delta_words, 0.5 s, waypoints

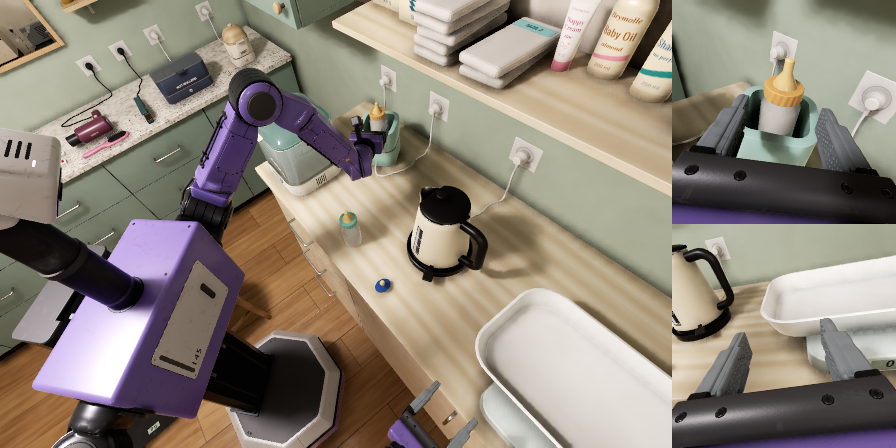R 89 734 77, 75 17 64, 65 0 -76, 72. L -3 680 847, 25 17 95, 97 0 -26, 70. Camera 878, -14 81 57, 98 18 0

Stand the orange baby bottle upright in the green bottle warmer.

R right 0 L left 20 up 64 near 74 tipaway 0
